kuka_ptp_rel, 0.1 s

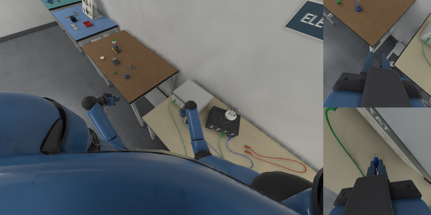R joints -17 9 86 1 -85 -3, 509 -81 54, 16 6 -99, 35 -94 0, 11. L joints 46 -3 124 31 -92 -41, 443 424 239, 66 -6 -75, -8 -100 0, 24. Torso joints 794. Base. Camera 94 14 882, 47 11 -87, 22 -98 0

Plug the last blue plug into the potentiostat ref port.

R: PTP_REL {A1 -0.86, A2 0.93, A3 -1.32, A4 -1.38, A5 0.11, A6 8.20}
R: GRIP(0.0)
